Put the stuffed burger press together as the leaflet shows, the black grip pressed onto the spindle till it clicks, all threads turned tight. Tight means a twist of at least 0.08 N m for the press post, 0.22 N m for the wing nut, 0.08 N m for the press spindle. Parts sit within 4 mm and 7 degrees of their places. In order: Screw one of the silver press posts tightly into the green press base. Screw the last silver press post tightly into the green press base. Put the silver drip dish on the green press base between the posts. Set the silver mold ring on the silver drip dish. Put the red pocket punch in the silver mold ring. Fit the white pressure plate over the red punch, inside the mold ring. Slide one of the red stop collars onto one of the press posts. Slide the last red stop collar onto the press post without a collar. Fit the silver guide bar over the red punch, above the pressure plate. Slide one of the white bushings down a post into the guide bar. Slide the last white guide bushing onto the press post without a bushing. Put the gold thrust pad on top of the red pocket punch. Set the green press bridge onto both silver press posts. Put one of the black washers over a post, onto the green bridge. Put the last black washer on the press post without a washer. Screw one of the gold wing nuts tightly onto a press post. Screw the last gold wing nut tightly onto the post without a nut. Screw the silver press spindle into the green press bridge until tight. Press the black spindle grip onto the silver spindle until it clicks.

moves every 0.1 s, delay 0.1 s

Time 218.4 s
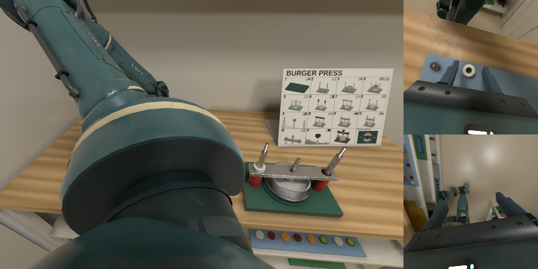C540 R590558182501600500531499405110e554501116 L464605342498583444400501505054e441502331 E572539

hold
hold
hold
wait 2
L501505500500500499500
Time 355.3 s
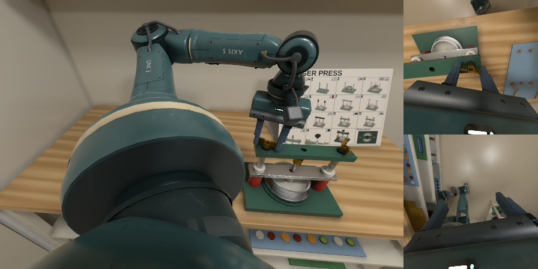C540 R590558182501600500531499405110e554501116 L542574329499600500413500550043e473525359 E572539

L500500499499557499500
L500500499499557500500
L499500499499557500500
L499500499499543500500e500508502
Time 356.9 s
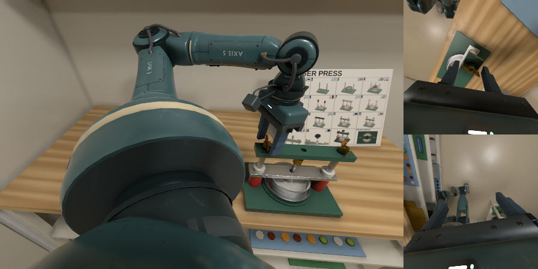C540 R590559182501600500531499405110e554501116 L543575329500600500466500594052e474526359 E572539

L500500500500444500500
L500500500500443500500
L500500500500443500500
L500500500500444500500
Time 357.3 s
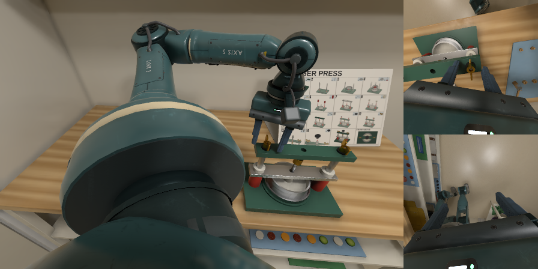C540 R590559182501600500531499405110e554501116 L543575329500600500406500535052e474525359 E572539

L500500500499443500500e499502500
L500500500500443500500
L500500500500443500500
L500500500500444500500
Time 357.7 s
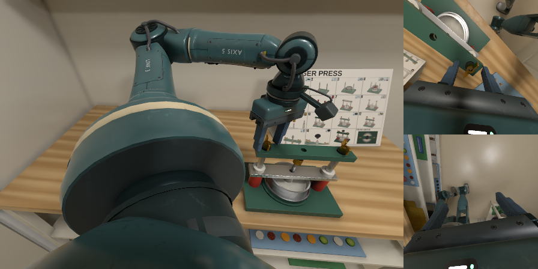C540 R590558182501600500531499405110e554501116 L543575329500600499413500450052e473524358 E572539

L500500500500444500500
L500500500500444500500
L500500500500443500500e499497499
L500500500500443500500
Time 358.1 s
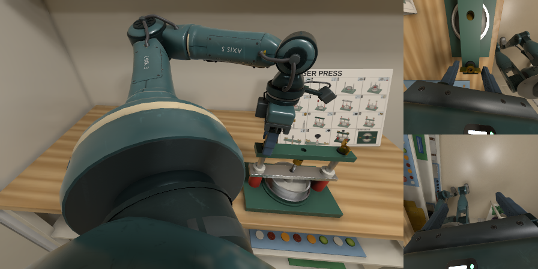C540 R590558182501600500531499405110e554501116 L543575329501600500481500402052e473522358 E572539

L500500500499443500500
L500499500500443500500
L500500500500443500500
L500500500500443500500
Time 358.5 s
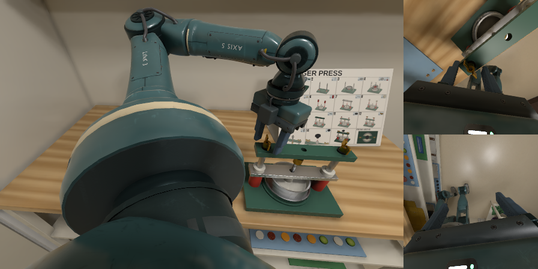C540 R590558182501600500531499405110e554501116 L542574329501600500563500422052e472518357 E572539

L500500500500443501500
L500500500500443500500e500487495
L500500500500443500500
L500500500500447500460
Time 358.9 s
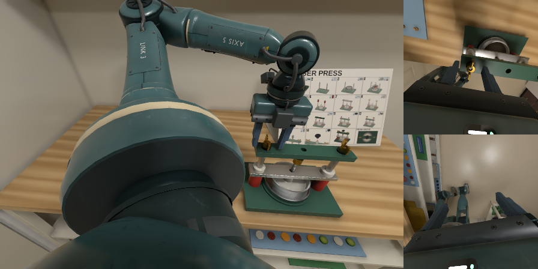C540 R590558182501600500531499405110e554501116 L542575329500600500600500499052e472512355 E572539

L500500500500468500460
L500500500500489500460
L500500500500498500460
L500500500500500500466
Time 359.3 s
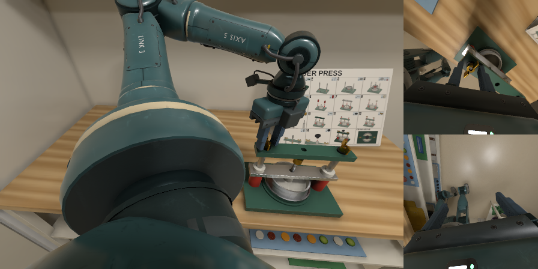C540 R590558182501600500531499405110e554501116 L542574329500600501593500538030e472508353 E572539

hold
hold
hold
L500500500500504500500
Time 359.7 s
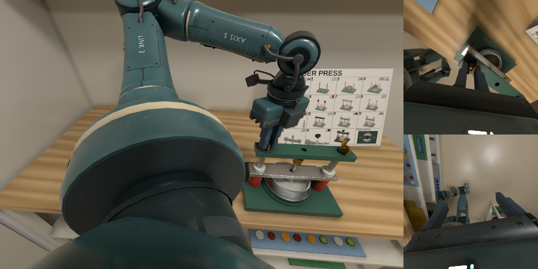C540 R590558182501600500531499405110e554501116 L543574329500600501593500538016e472508353 E572539

L500500500500524500500
L500500500500546500500
L500500500500555500500
L500500500500556500500e499519508
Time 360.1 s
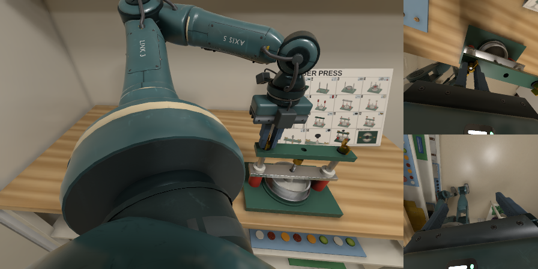C540 R590558182501600500531499405110e554501116 L542574329500600500600500491016e472511354 E572539

L500500500500556500500
L500500500500557500500
L501500500500557499500
L501500500499556500500
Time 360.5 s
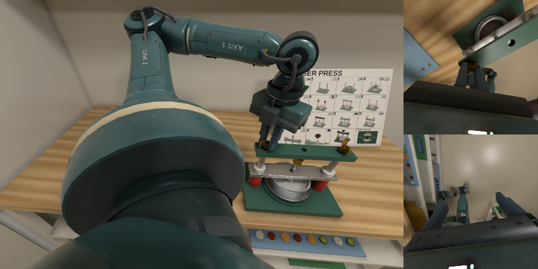C540 R590558182501600500531499405110e554501116 L542575329500600500558500418016e472518356 E572539

L501500500499557500500
L501500500500557499500
L501500499500558499500
L501500499500557499500e501511503
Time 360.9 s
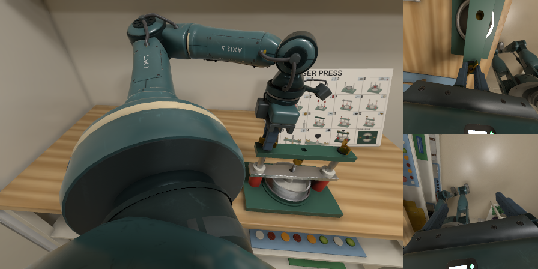C540 R590558182501600500531499405110e554501116 L542575329500600500475500403016e473521358 E572539

L501500499499557500500
L501500499499557500500
L500500499500557499500
L500500499500557500500
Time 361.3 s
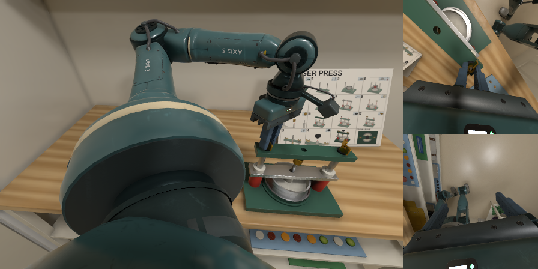C540 R590558182501600500531499405110e554501116 L542575329500600500410500457016e473524358 E572539

L500500499500557500500
L500500499499556500500
L500500499500557500500
L500500499500557500500
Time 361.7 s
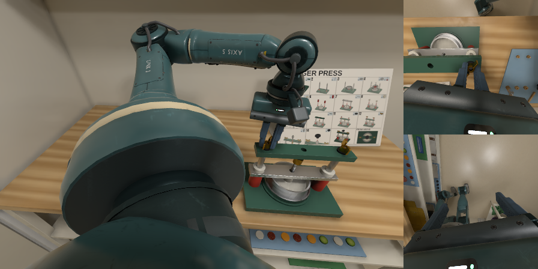C540 R590558182501600500531499405110e554501116 L543575329500600499408500540016e473525359 E572539

L499500499500558500500e501505501
L499500499500557500500
L499500499500557500500
L499500499500552500500
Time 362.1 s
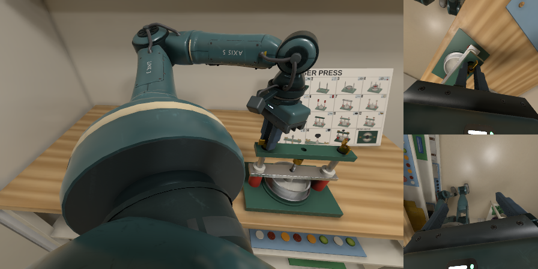C540 R590558182501600500531499405110e554501116 L543575329500600500472500596016e474526359 E572539

L499500500500533500500
L499500500500511500500
hold
hold
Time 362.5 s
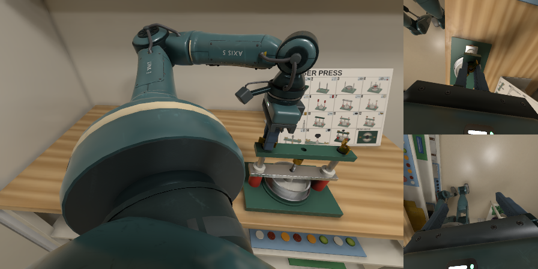C540 R590558182501600500531499405110e554501116 L543575329500600500513500599016e474526359 E572539

L499500500500499500536
hold
hold
hold
hold
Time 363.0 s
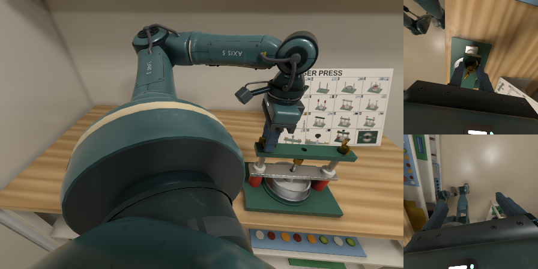C540 R590558182501600500531499405110e554501116 L543575329500600500512500599034e474526359 E572539

hold
L500500500500497500500
L500500500500478500500
L500500500500457501500
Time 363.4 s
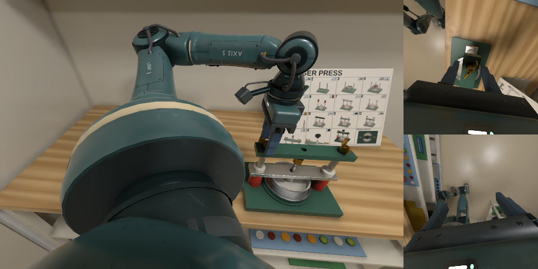C540 R590558182501600500531499405110e554501116 L543575329500600500510500599052e474526359 E572539

L500500500500448501500e500500501
L500500500500447500500
L500500500500447500500
L500500500500447500500
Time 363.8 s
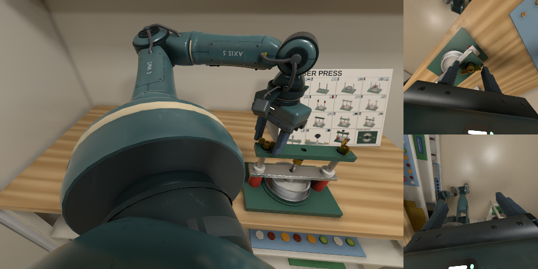C540 R590558182501600500531499405110e554501116 L542575329499600500442500581052e474526359 E572539

L500500500500447500500
L500500500500447500500
L500500500500446500500
L500500500500447500500
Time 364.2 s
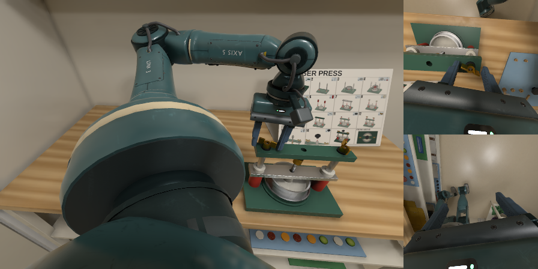C540 R590558182501600500531499405110e554501116 L542575329500600499401500514052e473525359 E572539

L500500500500448500500
L500500500500447500500e499501500
L500500500500447500500
L500500500500447500500
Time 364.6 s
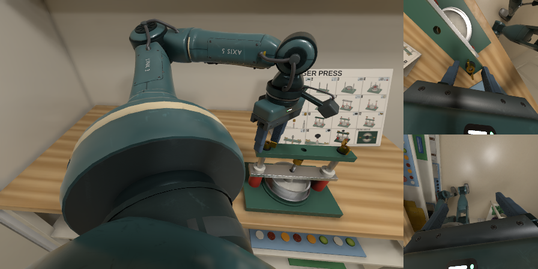C540 R590558182501600500531499405110e554501116 L542575329500600499422500438052e473524358 E572539

L500499500500447500500
L500500499500447500500
L500500499500448500500
L500500500500447500500
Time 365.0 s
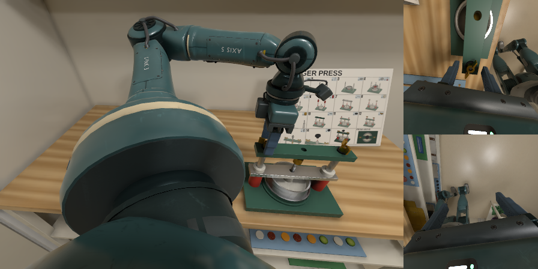C540 R590558182501600500531499405110e554501116 L542575329501600500492500400052e472522358 E572539

L500500500500447500500e501494498
L500500500500447500500
L500500500500447500500
L500500500500447500500
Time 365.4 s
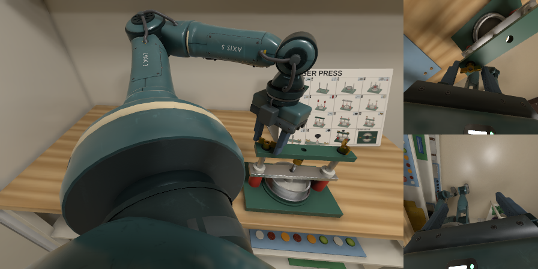C540 R590558182501600500531499405110e554501116 L542575329501600500567500426052e472519357 E572539

L500500500500447500500
L500500500500447500500
L500500500499447500500
L500500501499451500460e500489495
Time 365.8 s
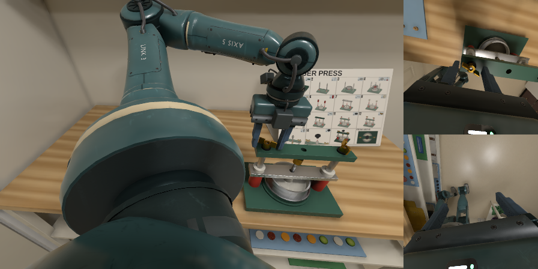C540 R590558182501600500531499405110e554501116 L542575329500600501600500498052e472513355 E572539

L500500500500470500460
L500500500500489500460
L500500500500499500460
hold
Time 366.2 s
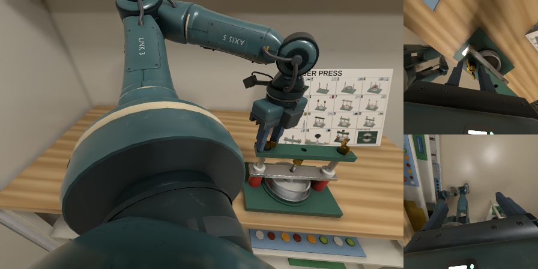C540 R590558182501600500531499405110e554501116 L542575329500600500590500544031e472509353 E572539

hold
hold
hold
L500500500500504500500
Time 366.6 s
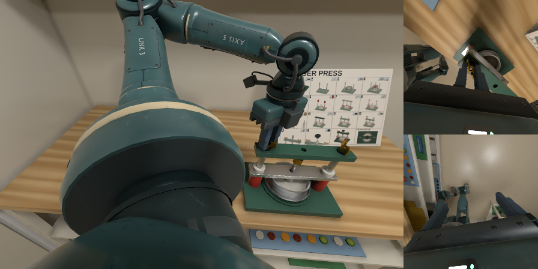C540 R590558182501600500531499405110e554501116 L542575329500600500590500544016e472509353 E572539

L500500500500523500500
L500500500500543500500
L500500500500551500500e502516506
L500500500500553500500
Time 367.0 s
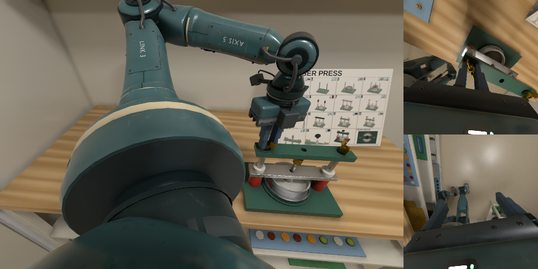C540 R590558182501600500531499405110e554501116 L542575329500600500599500511016e472512354 E572539

L500500500500553500500
L500500500500553500500
L500500500500554500500
L500500500500553499500
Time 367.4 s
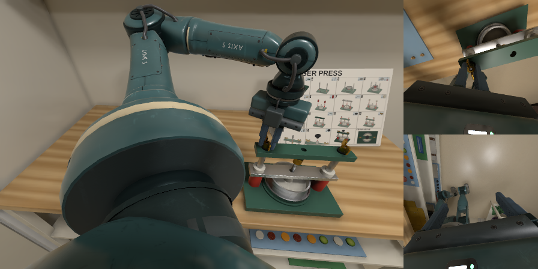C540 R590558182501600500531499405110e554501116 L542575329500600500576500435016e472518356 E572539

L500500500500553499500
L500500500500553500500e502510503
L500500500500554500500
L500500500500554499500
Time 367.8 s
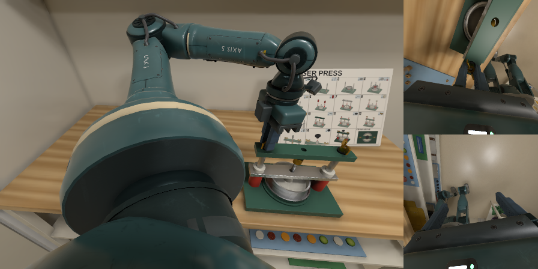C540 R590558182501600500531499405110e554501116 L542575329500600500506500400016e473522358 E572539

L500500500500554499500
L500500500500553500500
L500500500500553500500
L499500500500553500500
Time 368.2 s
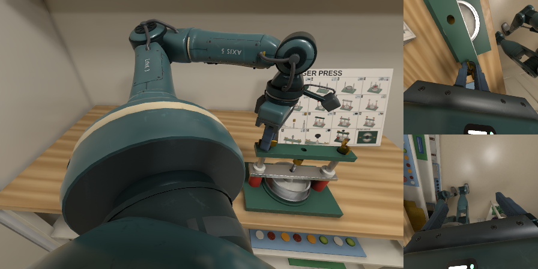C540 R590558182501600500531499405110e554501116 L543575329500600499431500428016e473524358 E572539

L499500500500553500500
L500500500500554500500
L500500500500553500500
L499500500500553499500e501507501
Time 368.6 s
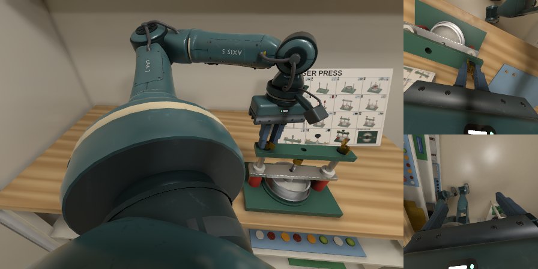C540 R590558182501600500531499405110e554501116 L542575329500600499400500502016e473524358 E572539

L499500500500554499500
L499500500500550500500
L500500500500531500500
L499500500500512500500
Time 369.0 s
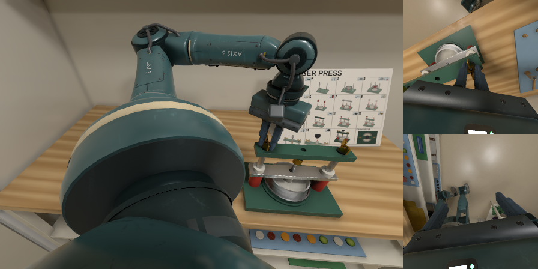C540 R590558182501600500531499405110e554501116 L542575329500600499430500572016e473526359 E572539

hold
hold
L499500500500501500514
hold
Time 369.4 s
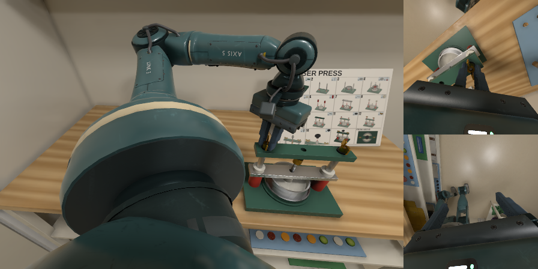C540 R590558182501600500531499405110e554501116 L542575329500600499437500578016e473526359 E572539

hold
hold
hold
hold
hold
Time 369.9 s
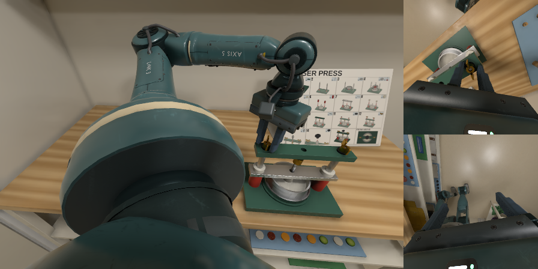C540 R590558182501600500531499405110e554501116 L542575329500600499438500578030e473526359 E572539

hold
L500488500
L500475500500499500518
L501462501500495500500
L501455502499490501500e503477494
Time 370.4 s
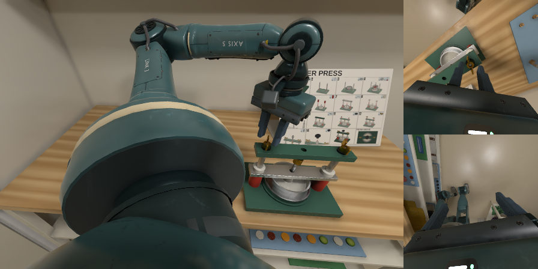C540 R590558182501600500531499405110e554501116 L542568329500600499437500577036e473524358 E572539

L501462504499480502500e503480494
L501474507498470502500
L502482509498466502500
L501488510499465503500
